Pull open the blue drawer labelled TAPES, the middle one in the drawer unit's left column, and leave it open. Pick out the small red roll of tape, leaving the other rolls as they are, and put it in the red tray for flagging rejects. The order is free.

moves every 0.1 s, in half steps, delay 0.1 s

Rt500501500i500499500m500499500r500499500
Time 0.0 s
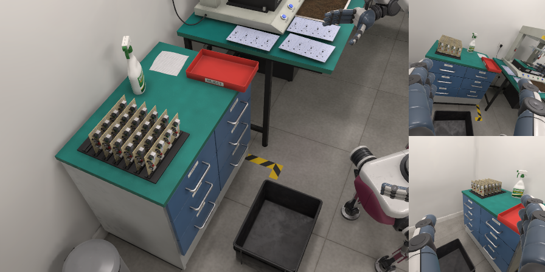C549 R605726565412507454453489588126t500425645i523574647m500574647r477574647e618652593 L606712396425507566562471573126t500576645i523426647m500426647r477426647e723696332

R492510495506496500500t500509500i500491500m500491500r500491500
R477526485516490498500t500512500i500488500m500488500r500488500
R459544475529484498500t500511500i500489500m500489500r500489500
R445558467540478500500t500509499i500490499m500490499r500490499
R436568459545474501500t500507499i500489499m500489499r500489499e463500469
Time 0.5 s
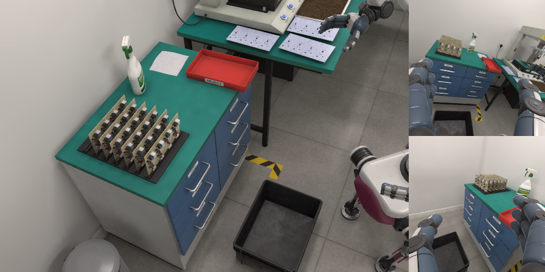C549 R601731562415513449447480583110t500435646i523562647m500562647r477562647e616652592 L606712396425507566562471573126t500576645i523426647m500426647r477426647e723696332

R432574453548472502500t500506500i500489500m500489500r500489500e452506462
R428576448548472502500t500506500i500488500m500488500r500488500
R426574448546474504500t500507500i500487500m500487500r500487500
R427570446544476505500t500508500i500488500m500488500r500488500
R426568442543480506500t500509500i500495500m500495500r500495500
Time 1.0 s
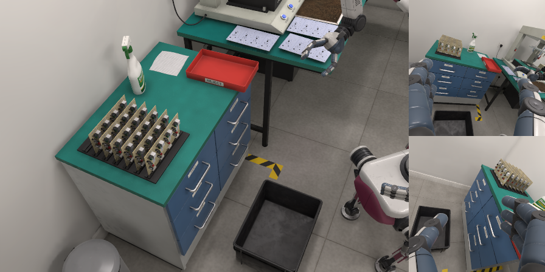C549 R580753547429535439431446549082t500445645i523544647m500544647r477544647e607654585 L606712396425507566562471573126t500576645i523426647m500426647r477426647e723697332

R424564436542486504500t500510499i500496500m500496500r500496500
R425560434542494504500t500510500
R423554430540502505500t500501500i500499500m500499500r500499500e439520431
R422548426538508505500t500506500i500495500m500495500r500495500
R422544420536516506500t500503500i500499500m500499500r500499500
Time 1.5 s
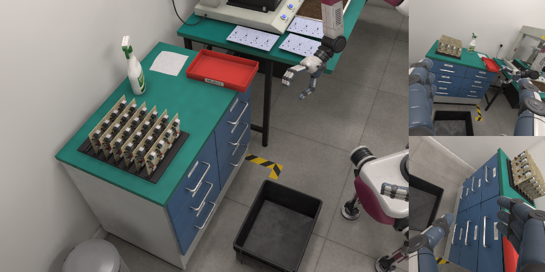C549 R559769530431553450432430521067t500454645i523539647m500539647r477539647e595660573 L606712396425507566562472573126t500576645i523426647m500426647r477426647e723697332

R425540417532522507500t500504500
R426534414526528507500i500501500m500501500r500501500
R425530412522530509500t500511498i500495499m500495499r500495499
R425526410517530511500t500503500i500501500m500501500r500501500
R422524409512528510500
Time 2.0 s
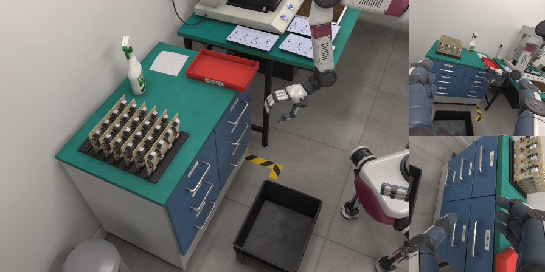C549 R540778511421557477439422516060t500459645i523537646m500537646r477537646e580668541 L606712396425507566562471573126t500576645i523426647m500426647r477426647e723696332

R425524410508526510500
R425522410505522509500
R423522411505518507500
R421522412501516504500
R422522414498512501500
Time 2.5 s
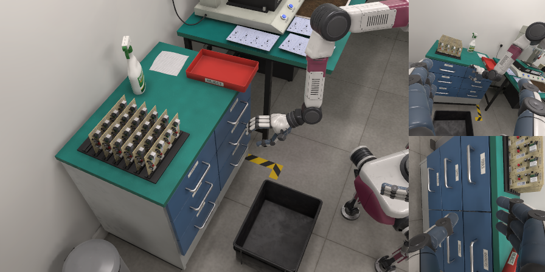C549 R517785486414551501450416523060t500461645i523538647m500538647r477538647e578679512 L606712396425507566562471573126t500576645i523426647m500426647r477426647e723696332

R423522417499508498500
R432520425499504496500
R446516439497502497500
R465508462
R484502485499500498500
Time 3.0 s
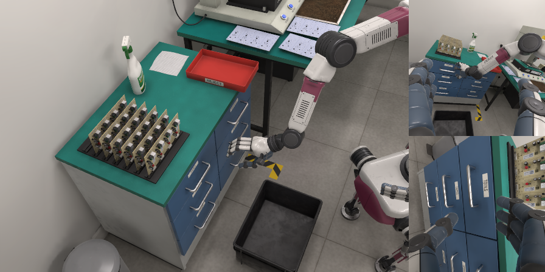C549 R501790468415553505450418527060t500461645i523538647m500538647r477538647e582695498 L606712396425507566562471573126t500576645i523426647m500426647r477426647e723696332

R495500498
hold
hold
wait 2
R499500503
hold
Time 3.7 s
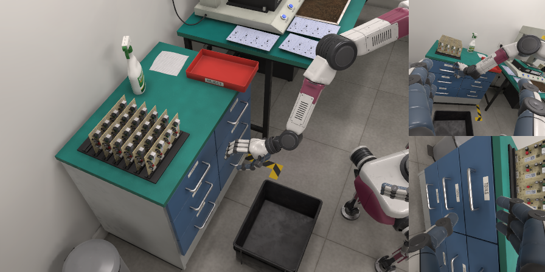C549 R499791466416554505449418527060t500461645i523538647m500538647r477538647e583697497 L606712396425507566562471573126t500576645i523426647m500426647r477426647e723696332

hold
hold
R500506500 L500504500
R500518500e493514498 L498516501e497514499
R503534501e486522497 L497530499501500497500e497530499
R503548501501500497500e478528493 L495542498e498544501
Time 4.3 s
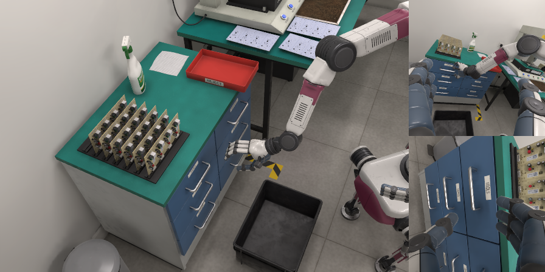C549 R499794466416554505449418528060t500461645i523538647m500538647r477538647e582698497 L606715396425507566562471573126t500576645i523426647m500426647r477426647e723697332

R500554500e476536492 L496550499e498550501
R502562499e475546490 L498558501500500500500e496552501
R500556500500500500500e473540491 L498552501e499552503
R502548499501500497500e470530494 L499546498499500498500e501548504
R501542502e470528494 L499542498e501546504
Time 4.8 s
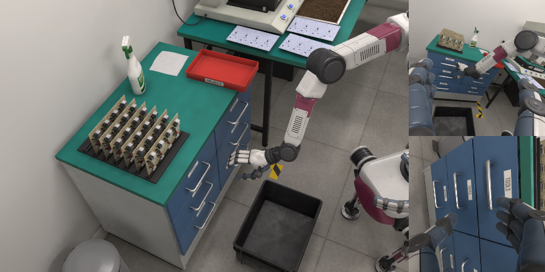C549 R499809466417555505448419527060t500461645i523538647m500538647r477538647e576709495 L605729396425508566561470573126t500576645i523426647m500426647r477426647e722710332

R501542502e470528494 L497544499501500497500e497542503
R500544500e469530492 L493558498504500494500e489540500
R500544500e468530493 L488576496505500490500e481540494
R500542500e468530493 L485586495503500486500e474540493
R500540500e468530493 L486588497505500485500e473538491
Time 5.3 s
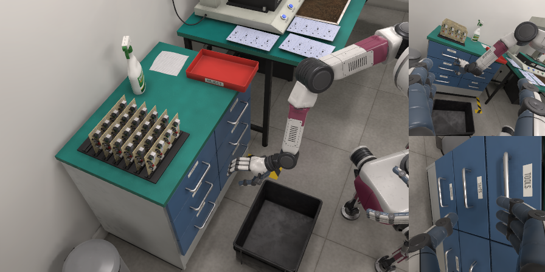C549 R500821466417556505447419527060t500461645i523538647m500538647r477538647e568716494 L603745395426512566559464572126t500576645i523426647m500426647r477426647e720721332

R500538500e468530493 L489586498505500485500e474538493
R497538499e469530492 L490588495505500483500e474538493
R497532499e469526492 L492580496505500485500e476536494
R497532499e469528492 L493584498505500485500e476536492
R497532499499500503500e471530491 L496586499505500483500e474538493
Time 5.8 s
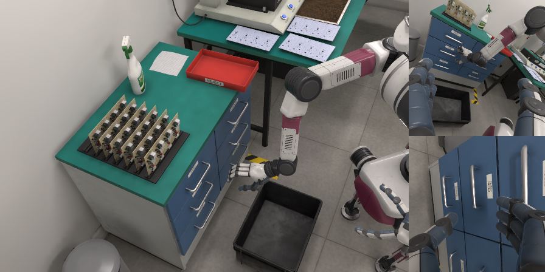C549 R500831466417556505447419527060t500461645i523538647m500538647r477538647e559724492 L600768395428519567553453570126t500576645i523426647m500426647r477426647e714732330

R496526499e474526493 L496574499503500486500e479536495
R496512499499500504500e476516494 L500552500503500490500e489530498
R496502499e485506495 L500530500e494516500
R496496499 L500510500e500506500
hold
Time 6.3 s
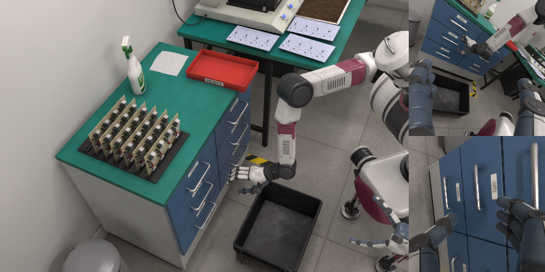C549 R498835466416554505449418527060t500461645i523538647m500538647r477538647e552729490 L599783394430523568549447569126t500576645i523426647m500426647r477426647e709740329

hold
R500510500500500500500
hold
R491508499502502499500t500505500i500495500m500495500r500495500
R471522496504506499500
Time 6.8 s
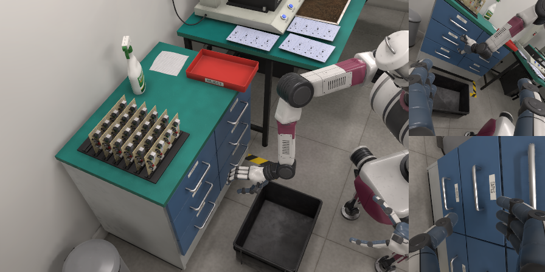C549 R498835466416554505450418527060t500461645i523538647m500538647r477538647e553729490 L600783395430523567549447569126t500576645i523426647m500426647r477426647e709740329

R448536491506510498500t500505500i500495500m500495500r500495500
R435542490507512495500t500505500i500495500m500495500r500495500
R431544491509512495500t500505500i500495500m500495500r500495500
R429548492507510495500t500505500i500495500m500495500r500495500
R431548498506508498500t500506500i500495500m500495500r500495500
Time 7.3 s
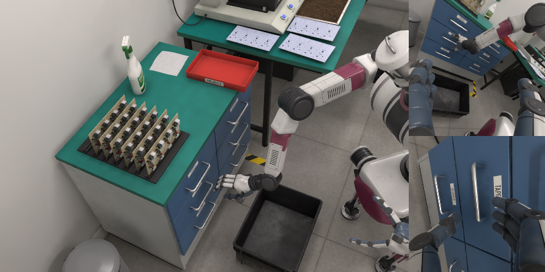C549 R483845464419556517450418527046t500467645i523531647m500531647r477531647e554741487 L600783395430523567549447569126t500576645i523426647m500426647r477426647e709740329

R434546507504506499500t500506500i500495500m500495500r500495500
R445540514502504499500t500506500i500495500m500495500r500495500
R459532517t500506500i500495500m500495500r500495500
R473522514t500506500i500495500m500495500r500495500
R486512509t500506500i500495500m500495500r500495500
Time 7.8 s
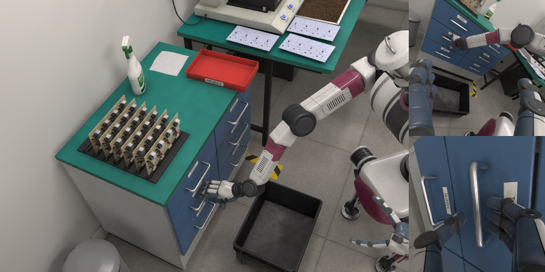C549 R468855467420556522450418527031t500475645i523524647m500524647r477524647e559764487 L600783394430523567549447569126t500576645i523426647m500426647r477426647e709740329

R493506505t500506500i500495500m500495500r500495500
R495504504t500506500i500495500m500495500r500495500
R497504503t500506500i500495500m500495500r500495500
R498504501t500506500i500495500m500495500r500495500
R498504501t500506500i500495500m500495500r500495500
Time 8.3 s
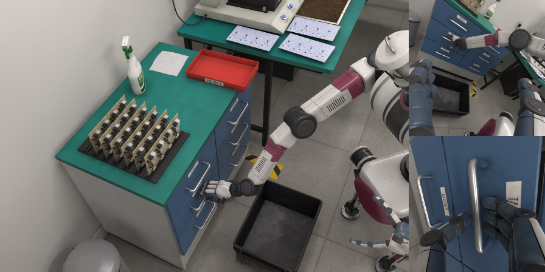C549 R467856468420556521450418527016t500483645i523517647m500517647r477517647e560768488 L600783395430523567549447569126t500576645i523426647m500426647r477426647e709740329

R496504501t500506500i500495500m500495500r500495500
R497502503t500506500i500495500m500495500r500495500
R497502503t500506500i500495500m500495500r500495500
R502502499t500506500i500497500m500495500r500495500
R516502492t500501500i500500499m500495500r500495500
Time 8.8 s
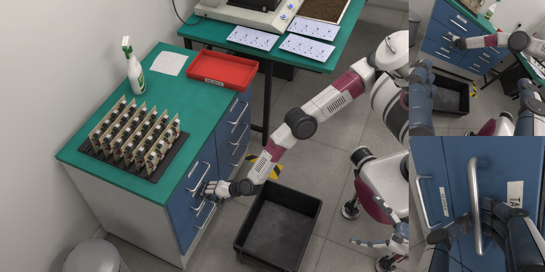C549 R466857468420556521450418527002t500491645i523511647m500510647r477510647e561770488 L600783394430523567549447569126t500576645i523426647m500426647r477426647e709740329

R534500481t500502499i500498499m500497500r500497500
R551500471t500509495i500490496m500494497r500496498
R567502463t500519489i500484494m500489494r500492495
R580502456t500526484i500480492m500484492r500488494
R587500451
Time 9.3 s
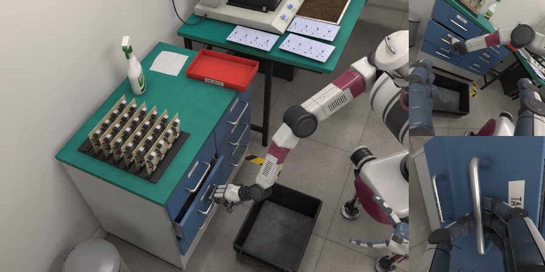C549 R477857462420556521450418528000t500494644i523511647m500508646r477505645e560763485 L600783395430523567549447569126t500576645i523426647m500426647r477426647e709740329

R590496450t500522487i500483492r500492497
R590494450
R590494450m500487494r500496498e514484469
R590494450i500485493e511494479
R590494450e509504488
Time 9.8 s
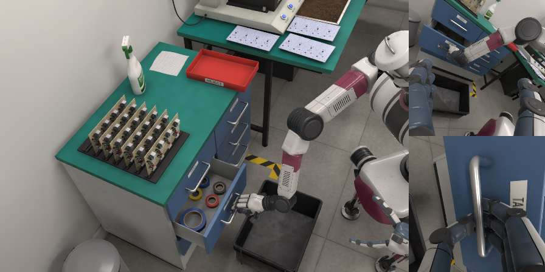C549 R500858450420556521450418528000t500497643i523508646m500507646r477501644e562757477 L599783395430523567549447569126t500576645i523426647m500426647r477426647e709740329

R590494448e510512492
R592494447i500485492e514518491
R588494449e516524490
R581494453e519524487
R568494460r500497499e517524489
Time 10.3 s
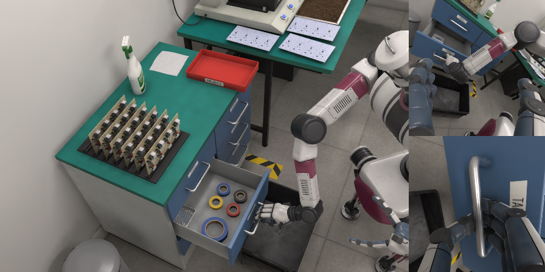C549 R523858438420556522450418528000t500497643i523507646m500508647r477500643e565761474 L600783394430523567549447569126t500576645i523426647m500426647r477426647e709740329

R554494467t500521487e516520492
R538494476e512512491
Rr500498499
R507494491
hold
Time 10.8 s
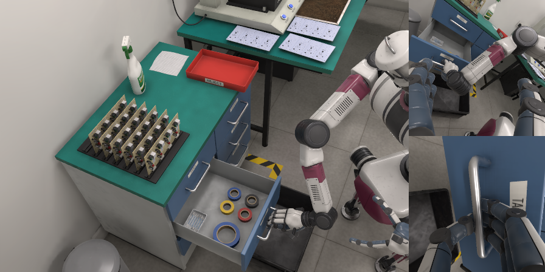C549 R533858433420556522450418528000t500497643i523506645m500508647r477499643e568766472 L600783394430523567549447569126t500576645i523426647m500426647r477426647e709740329

Rr500499500
hold
Rt500512494i500492497m500492497
R502492495t500501500i500499500m500499500r500500499
Rt500499500i500501500m500501500r500501500
R504492494t500498500i500502500m500502500r500503500
R506492493t500497499i500503499m500504499r500504500
R508490493t500493499i500507499m500507499r500509500e498500501
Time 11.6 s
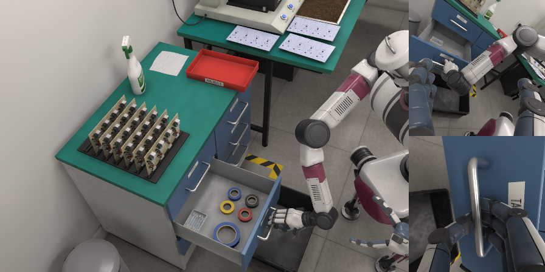C549 R533857433420556522450418527000t500493645i523509646m500510647r477502644e568766472 L600783394430523567549447569126t500576645i523426647m500426647r477426647e709740329

R516484490500500494500t500482499i500513499m500514499r500521501e491496510
R524472485496500484500t500475499i500523500m500520500r500529502e477482519 L500500500
R526452484494496472500t500463497i500528500m500524500r500535500e462452529
R520428491496490461500t500472500i500526501m500523500r500529501e446422545
R506404498501482455500t500483501i500516501r500517501
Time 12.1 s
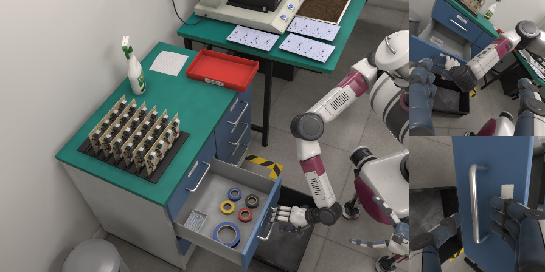C549 R538849429429568518438427528051t500464644i523534646m500533647r477535646e564761476 L600783394430523568549447569126t500576645i523426647m500426647r477426647e709740329

R486390509504472454500r500506501
R467394521506466453500t500499501i500502500
R452412530506464451500
R438440540504462452500
R422468550500458453500e478486604
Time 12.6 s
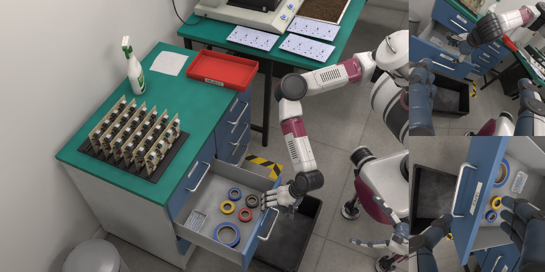C549 R532825434460591506409460504074t500453645i523545647m500545647r477545647e550735497 L600783394430523567549447569126t500576645i523426647m500426647r477426647e709740329

R412488558497456456500e487512592
R409498561496454459500e493526573
R415518554494456466500
R433562544495462474500
R455594529496472482500
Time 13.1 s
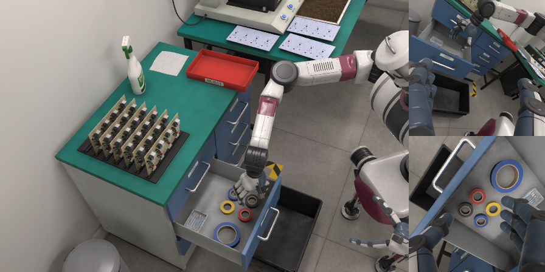C549 R511826448496600494406494466074t500453645i523545647m500545647r477545647e547738518 L600783395430523567549447569126t500576645i523426647m500426647r477426647e709740329

R480606514497484491500
R495602504499492496500
R500586500500494500500
R502560499
R502530499
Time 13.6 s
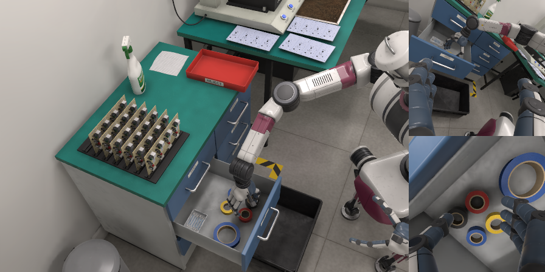C549 R508851451505600492410501456074t500453645i523545647m500545647r477545647e550757511 L600783395430523567549447569126t500576645i523426647m500426647r477426647e709740329

hold
hold
hold
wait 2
R499498498
hold
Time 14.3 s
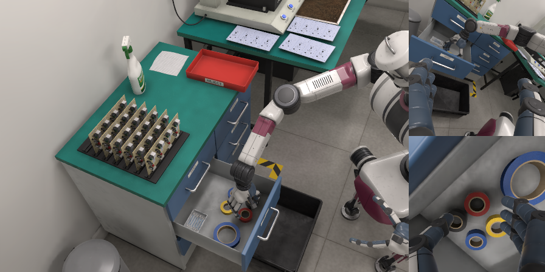C549 R508853451504600492410500455074t500453645i523545647m500545647r477545647e551759510 L600783394430523567549447569126t500576645i523426647m500426647r477426647e709740329

hold
hold
R499522503
R500544506
R501560508
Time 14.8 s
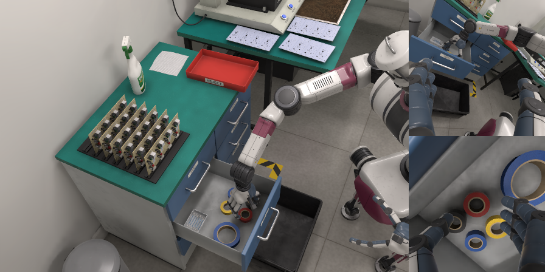C549 R508856451504600492411500455074t500453645i523545647m500545647r477545647e551760509 L600783394430523567549447569126t500576645i523426647m500426647r477426647e709740329

R499560509
R499554504
R501544502
R500534500
R500522500
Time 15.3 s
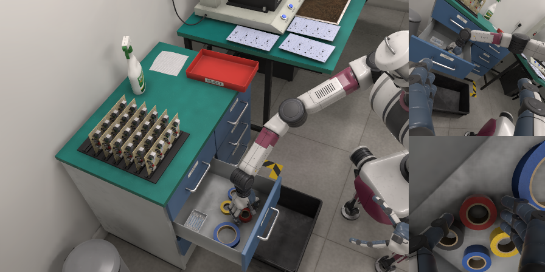C549 R508869452505600492410501455074t500453645i523545647m500545647r477545647e557771502 L600783394430523567549447569126t500576645i523426647m500426647r477426647e709740329

R500512500
hold
hold
hold
Rt500508500i500492500m500492500r500492500
Rt500512500i500488500m500488500r500488500
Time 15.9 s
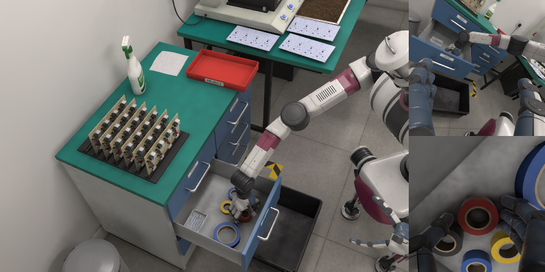C549 R508872452504600492411500455074t500453645i523545647m500545647r477545647e558773500 L600783394430523567549447569126t500576645i523426647m500426647r477426647e709740329

Rt500512500i500488500m500488500r500488500
Rt500512500i500488500m500488500r500488500
Rt500499500i500488500m500501500r500488500
Ri500488500r500488500
Rt500506498i500500499m500496499r500500499
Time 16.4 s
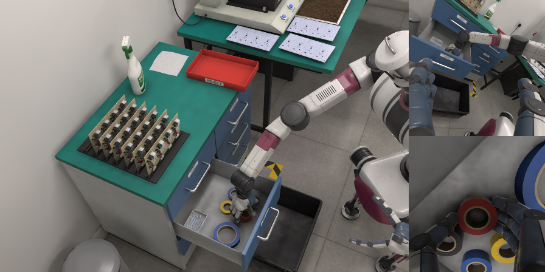C549 R507872452504600492411500455057t500462645i523530647m500537647r477530647e558773500 L600783394430523567549447569126t500576645i523426647m500426647r477426647e709740329

Rt500516497i500500499m500493499r500500499
Rt500523495i500499498m500490498r500499498
Rt500519497i500495499m500491499r500495499
R500490500i500492498m500488498r500492498
R500470500i500491498m500486498
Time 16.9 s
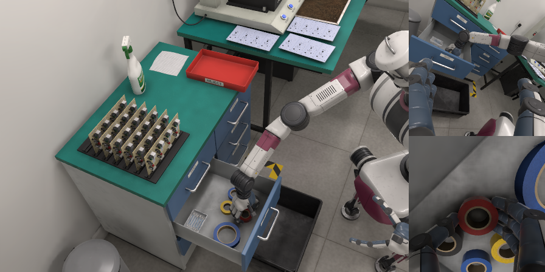C549 R508872452504600492411500455056t500465644i523531646m500538647r477530646e558773500 L600783394430523567549447569126t500576645i523426647m500426647r477426647e709740329

R499446498
R500424500
R500406500
R498390501
R499382504499502498500
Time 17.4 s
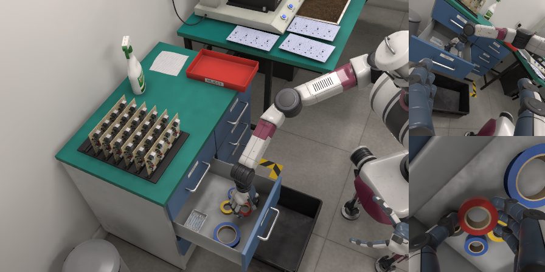C549 R507856452503600492411499455055t500464645i523530646m500537646r477529646e552761510 L600783394430523567549447569126t500576645i523426647m500426647r477426647e709740329

R502380510
R504382522499506498500
R506386538499510498500
R507396559499516498500
R509410578501520497500
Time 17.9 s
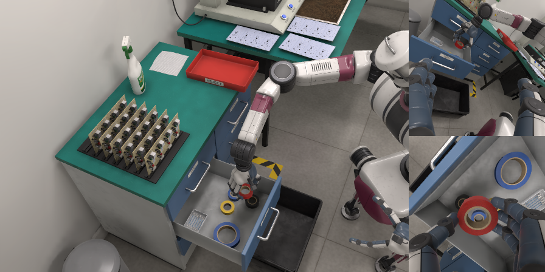C549 R508825457503600491409499459055t500464645i523530646m500537646r477529646e547741525 L600783394430523568549447569126t500576645i523426647m500426647r477426647e709740329

R509418588501522497500
R510422592499524498500
R512424596499526498500
R512426596501526497500
R510426597501526497500
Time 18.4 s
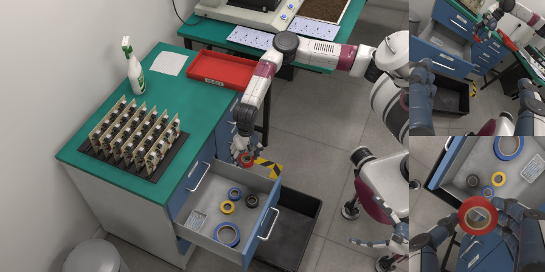C549 R511805477501600490403499477055t500464645i523530646m500537646r477529646e553728550 L600783394430523568549447569126t500576645i523426647m500426647r477426647e709740329

R510426597501526497500
R510428598501524497500
R509432599501524497500
R504436603501526497500
R499444607501526497500
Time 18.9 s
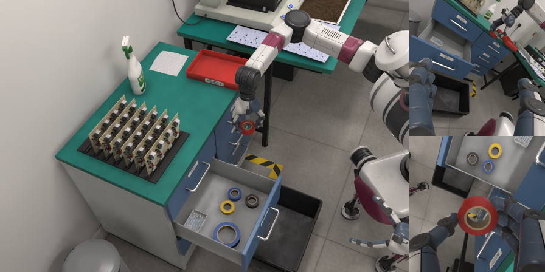C549 R514784505499600490400499502055t500464645i523530646m500537646r477529646e566722572 L600783394430523568549447569126t500576645i523426647m500426647r477426647e709740329

R492454613502524499500
R487464616502524499500
R483474617500524500500
R477484619500522500500
R474492620502522499500
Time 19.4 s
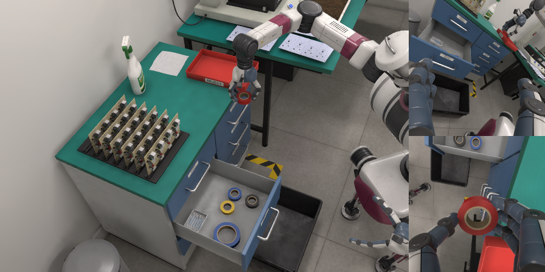C549 R512772535497600490403500525055t500464645i523530646m500537646r477529646e579722585 L600783394430523568549447569126t500576645i523426647m500426647r477426647e709740329

R471498619502522499500
R469502618502520499500
R469502618502520499500
R470502615502520499500
R472502610503520501500
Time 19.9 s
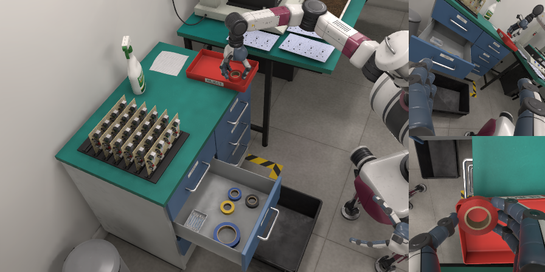C549 R505772567496600491410501543055t500464645i523530646m500537646r477529646e583725589 L600783394430523567549447569126t500576645i523426647m500426647r477426647e709740329

R474502599503518501500
R479502582503514501500
R486502554503508501500
R492500524
hold
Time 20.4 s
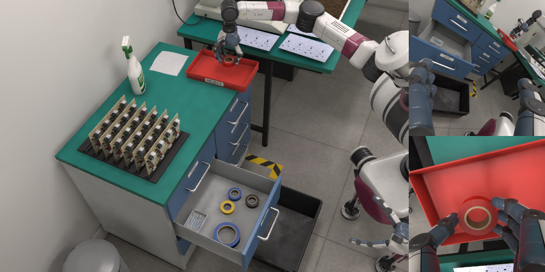C549 R499772590495600492416501555055t500464645i523530646m500537646r477529646e580724587 L600783394430523567549447569126t500576645i523426647m500426647r477426647e709740329

hold
hold
R500520500
R500540500
R500552500
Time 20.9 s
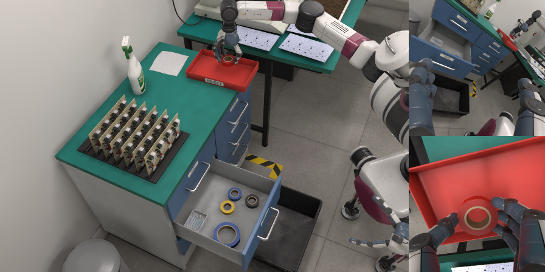C549 R499772591495600492417500555055t500464645i523530646m500537646r477529646e580724587 L600783394430523567549447569126t500576645i523426647m500426647r477426647e709740329

R500552500
R500544500
R500534500
R500524500
R500516500
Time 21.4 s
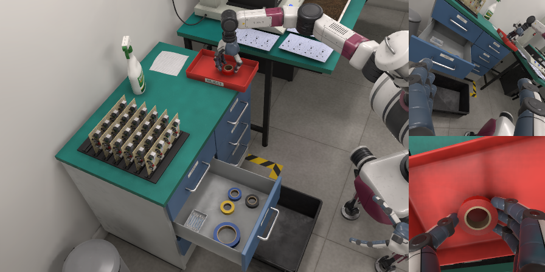C549 R499786591495600493417500555055t500464645i523530646m500537646r477529646e581728588 L600783394430523567549447569126t500576645i523426647m500426647r477426647e709740329

R500508500
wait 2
Rt500513497i500494499m500490498r500495499
R500500500t500504500i500498500m500497500r500498500
R500498500t500499500i500501500m500501500r500501500
R500494500t500498500i500502500m500502500r500502500
R500482500502502506500t500497500i500503500m500503500r500503500
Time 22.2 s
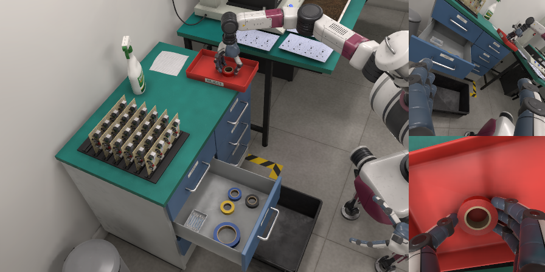C549 R499787591495600493417500555057t500463645i523531646m500538646r477530646e581728588 L600783394430523567549447569126t500576645i523426647m500426647r477426647e709740329

R502468499507502512500t500496500i500504500m500504500r500504500
R504452499513500519500t500488500i500516500m500512500r500516500
R505444496517500524500t500490500i500514500m500509500
R509446495518502527500m500504500
R512450493519502529500r500505500
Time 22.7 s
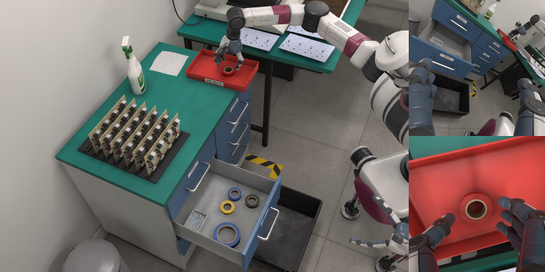C549 R499778590482598501418484555076t500454645i523543647m500548647r477542647e589728593 L600783394430523567549447569126t500576645i523426647m500426647r477426647e709740329

R514454493520502531500t500499500
R514458493520502531500
R516462492520502531500
R516462490520500531500e540520517
R516464490520500531500e540512515 Le500498500
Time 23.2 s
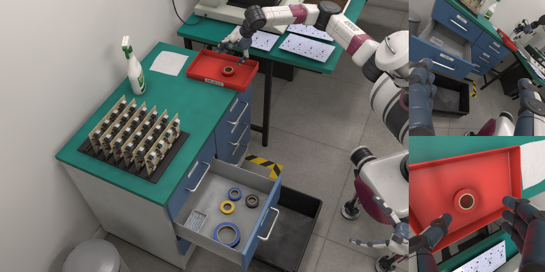C549 R502767589458589518427455551078t500452645i523547646m500547647r477547647e602734600 L600783394430523568549447569126t500576645i523426647m500426647r477426647e709740329

R516466490519502529500
R514470493518502525500
R510476492514500520500
R507486495507500512500
hold
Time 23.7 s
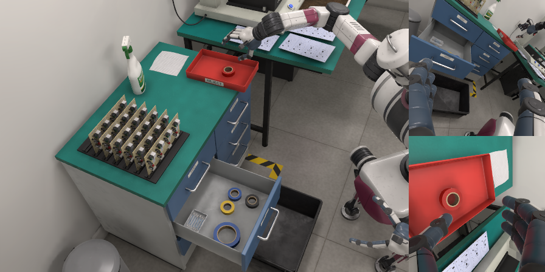C549 R506756587436569533444428541078t500452645i523547646m500547647r477547647e611738603 L599783394430523567549447569126t500576645i523426647m500426647r477426647e709740329

hold
hold
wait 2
R501502502
hold
hold
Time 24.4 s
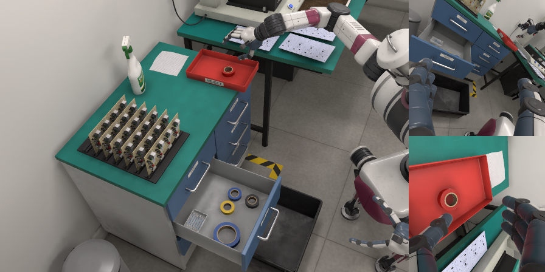C549 R506756587434567534446426541078t500452645i523547646m500547647r477547647e611738603 L600783394430523567549447569126t500576645i523426647m500426647r477426647e709740329

hold
hold
hold
hold
hold
